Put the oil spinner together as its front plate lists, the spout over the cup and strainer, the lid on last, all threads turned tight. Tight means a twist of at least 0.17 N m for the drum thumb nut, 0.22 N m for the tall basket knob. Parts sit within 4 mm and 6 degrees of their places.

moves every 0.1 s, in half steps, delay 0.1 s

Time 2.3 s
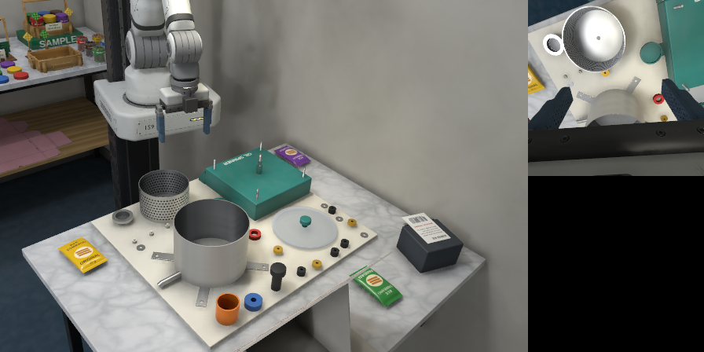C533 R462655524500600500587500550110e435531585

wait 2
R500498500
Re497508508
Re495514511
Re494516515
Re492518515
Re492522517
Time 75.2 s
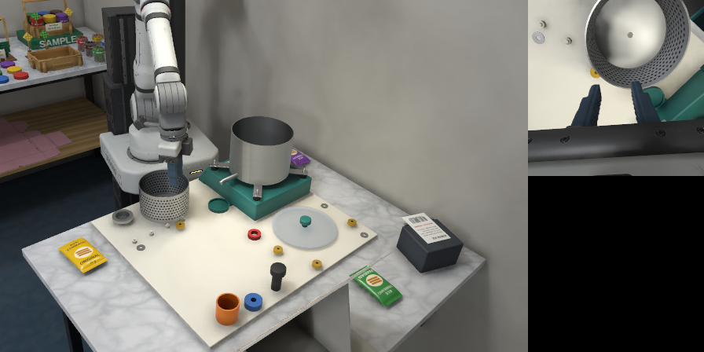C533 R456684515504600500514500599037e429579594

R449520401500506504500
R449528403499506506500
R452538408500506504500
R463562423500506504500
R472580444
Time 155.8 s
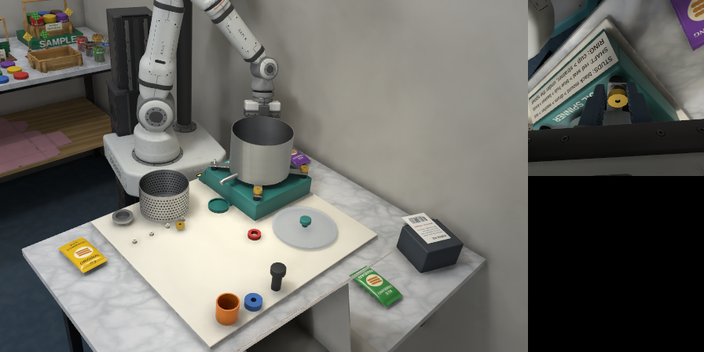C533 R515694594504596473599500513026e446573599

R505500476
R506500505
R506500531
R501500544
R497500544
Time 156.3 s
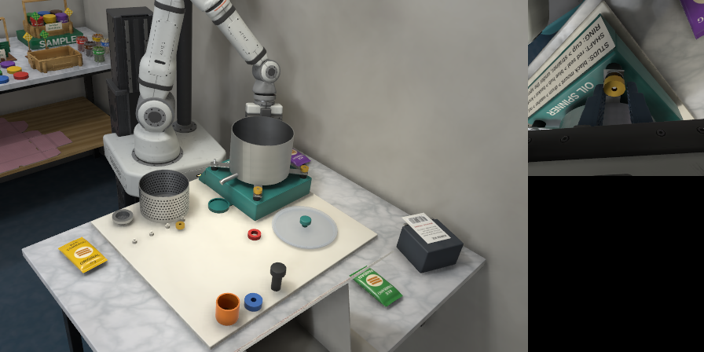C533 R516694590503596473599500513026e447573599

R495500526
R494500499
R495500471
R499498456
R501498458
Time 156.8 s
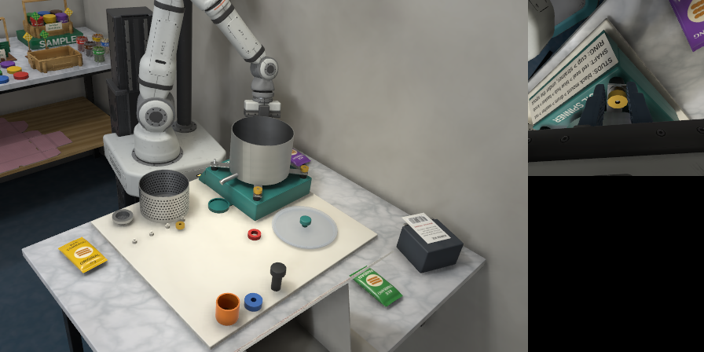C533 R515694594504596473599500513026e447573599

R503500470
R506500499
R507500525
R501500542
R497500546
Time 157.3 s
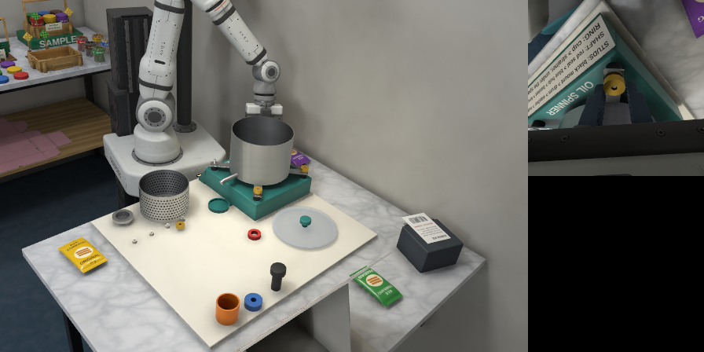C533 R516694590503596473599500513026e447573599

R496498532
R493498507
R493500477
R497500457
R503500460
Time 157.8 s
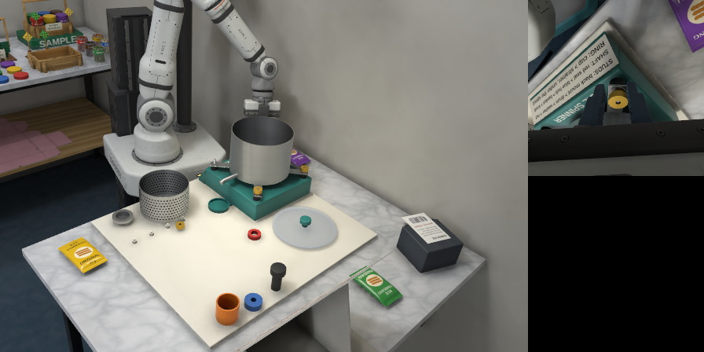C533 R515694595504596473599500513026e446573599

R503500474
R503500488
hold
hold
hold
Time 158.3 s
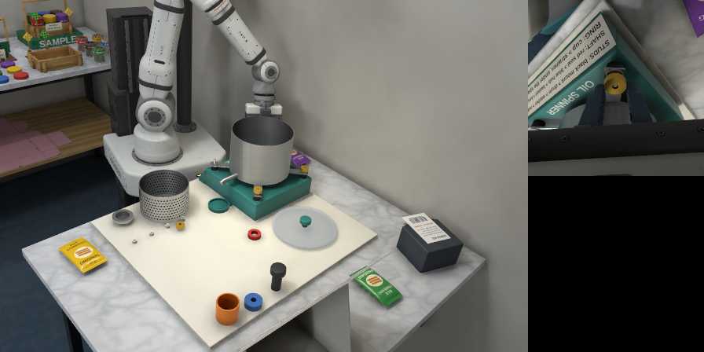C533 R516694589503596473599500513026e447573598

R503500506
R504500517
R502500532
R501498544
R496498534
R496498514
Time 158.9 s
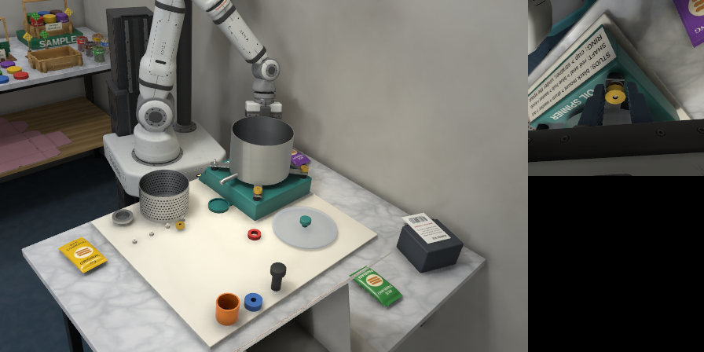C533 R515694594503596472599501513027e448573600

R494500483
R496500461
R501500456
R502500462
R504500486
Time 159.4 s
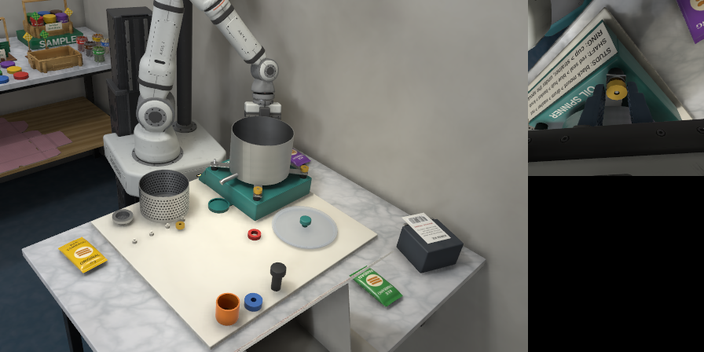C533 R515694592504596473599500513027e446573598

R507500513
R504500537
R501500546
R496500538
R496500520
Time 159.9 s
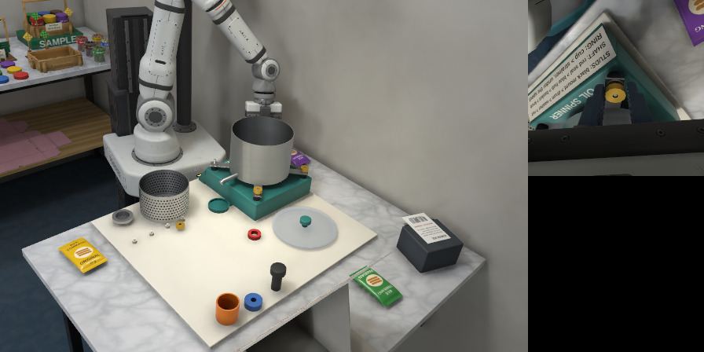C533 R515694594503596472599501513027e448573599

R493500489
R496500465
R501500454
R501500458
R504500480
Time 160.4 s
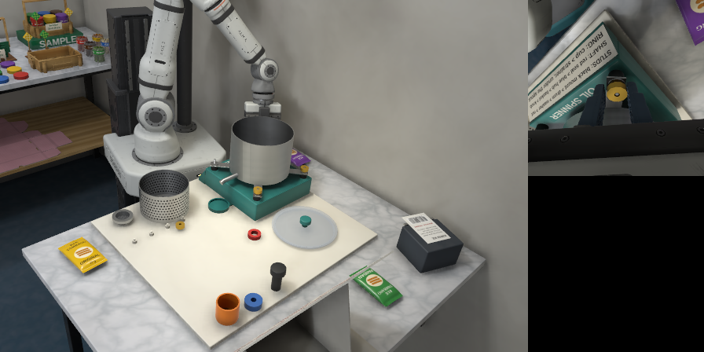C533 R515694591504596473599500513027e446573599

R507500507
R506500533
R501500546
R497500542
R495500524
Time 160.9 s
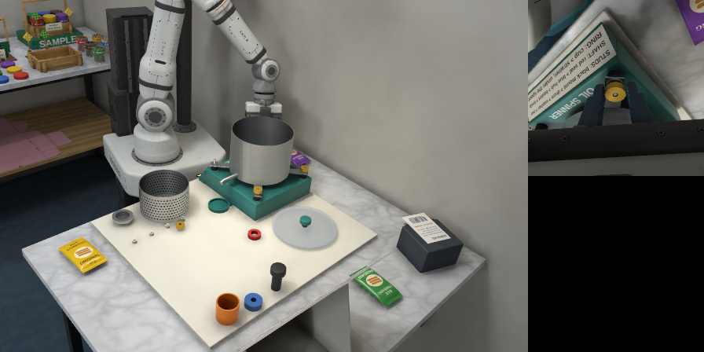C533 R515694594503596473599501513026e448573599

R494500495
R494500469
R499498456
R503498456
R503500474
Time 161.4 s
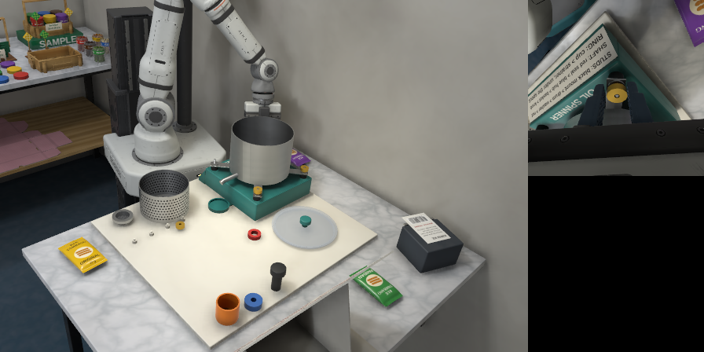C533 R515694592504596473599500513026e446573599

R506500501
R507500529
R501500544
R497500544
R497500530
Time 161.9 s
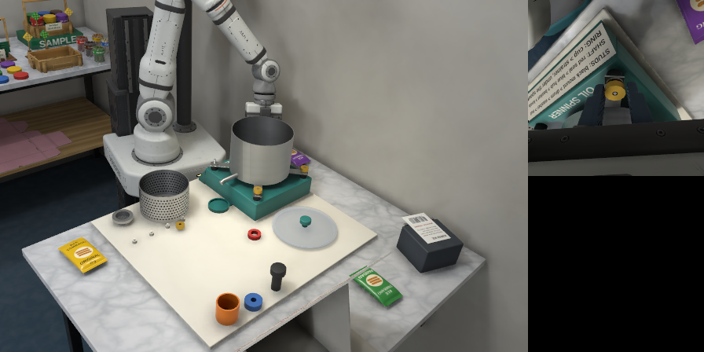C533 R515694593503596473599500513026e448573599

R494500501
R493500475
R499500458
R502500452
R504500468
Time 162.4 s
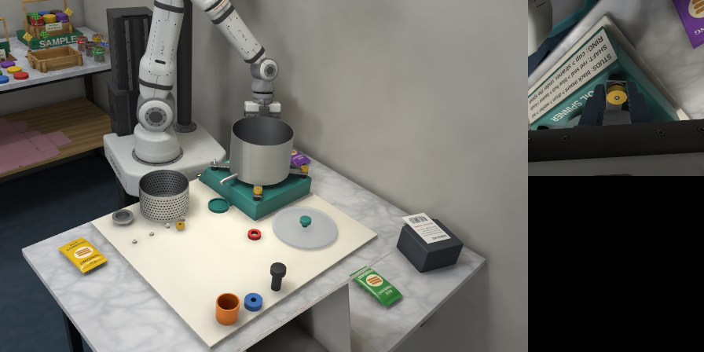C533 R515694592504596473599499513026e447573599

R505500493
R504500521
R501500540
R497498540
R495498526
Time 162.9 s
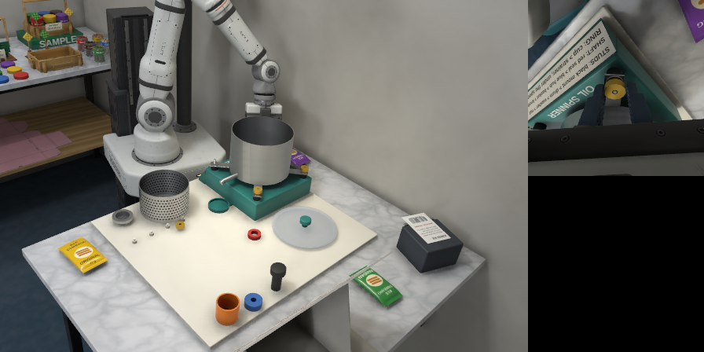C533 R515694592503596473599500513026e448573599

R498500500
R502500482
R502500482
R501500492
hold
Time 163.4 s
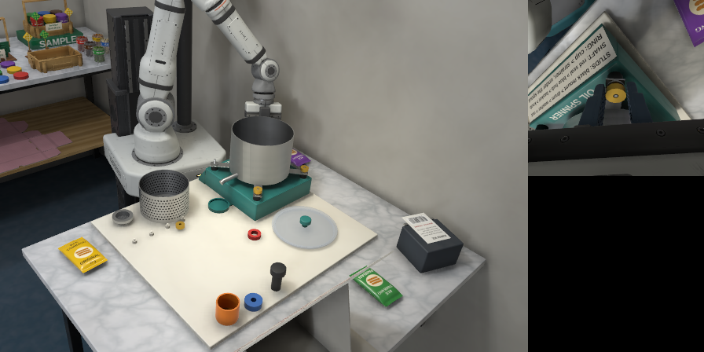C533 R515694593503596473599500513026e447573599

hold
R500500500500500500493
hold
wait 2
R500500500500502500500
R500500500500506500500
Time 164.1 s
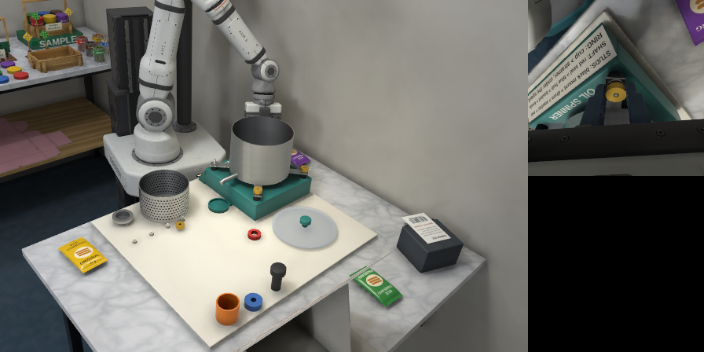C533 R515694592503596473599500513024e447573599

R500500500500516500500
R500500500500530500500
R500500500500538500500
R500500500498542500500
R500500500498544500500
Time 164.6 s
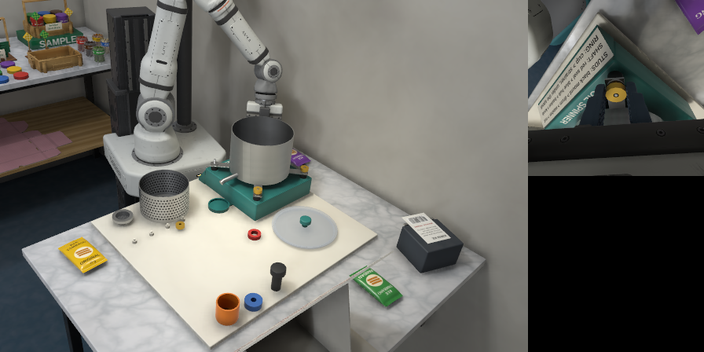C533 R515694592498596473600500495024e450573599

R500500500500546500500
R500500500500534500500
R500500500500516500500
hold
hold
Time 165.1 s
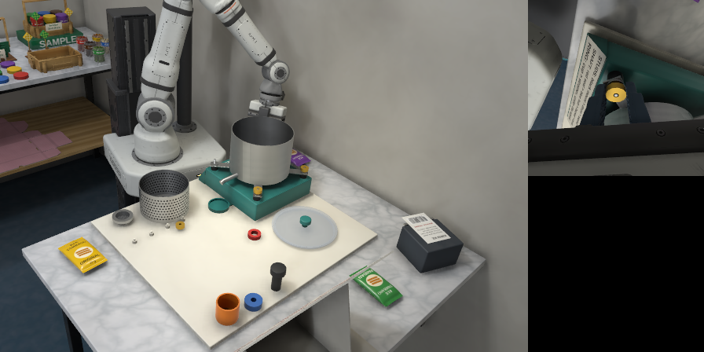C533 R515694592490596474593500464023e454574600

R500500500500516500500
R500500500500534498500
R500500500500540500500
R500500500500538500500
R500500500500526500500
